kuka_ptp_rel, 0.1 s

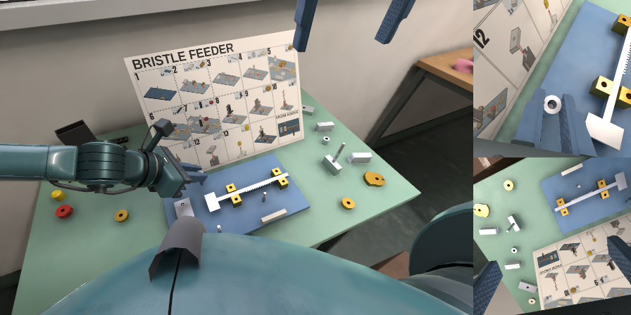R joints 150 46 -117 106 -47 99 -127, 358 -212 1157, 0 0 -100, 0 100 0, 110. L joints 96 41 -118 125 -132 28 44, 401 12 862, 30 -64 -71, -90 -43 0, 17. Torso joints 334. Base. Head -12 50. Camera 104 -16 1258, 63 -13 -77, -21 -98 0

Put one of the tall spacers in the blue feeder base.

L: PTP_REL {A1 -1.56, A2 -0.03, A3 0.28, A4 -0.53, A5 -1.38, A6 0.01, A7 0.12}
L: GRIP(0.4)
